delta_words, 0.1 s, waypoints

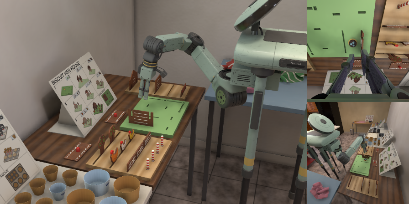R -37 752 1583, -17 99 5, -31 -1 -95, 20. Base. Camera 926, 0 45 89, 100 -1 0

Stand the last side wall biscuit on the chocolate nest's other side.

R right 2 up 13 away 16 ccw 1 open 2 B500500500
